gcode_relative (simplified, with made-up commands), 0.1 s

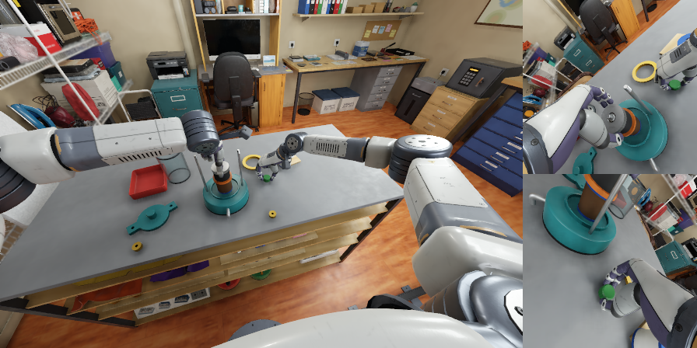R 630 -181 17, 0 0 -100, 53 85 0, 25, tips 15 26 124, 24 65 126, 6 66 125, -10 44 55, -22 42 50. L 584 0 167, -1 0 -100, -100 4 1, 62, tips 15 -9 124, 24 -85 125, 6 -86 125, -10 -40 66, -21 -39 59. Base. Camera 128 -21 567, 68 -18 -71, -26 -97 0

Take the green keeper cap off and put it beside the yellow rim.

T1 G91 G1 X0.3 Y0.9 Z0.9 A0.0 B0.0 C0.0 S30.3
T1 M100 (thumb) -0.3 -2.8 0.1
T1 M100 (index) 0.0 2.3 0.1
T1 M100 (middle) 0.0 2.3 0.1
T2 G91 G1 X0.0 Y0.0 Z0.0 A0.0 B0.0 C0.0 S53.6
T2 M100 (thumb) 0.1 -2.5 0.0
T2 M100 (index) 0.0 3.4 0.0
T2 M100 (middle) 0.0 3.4 0.0
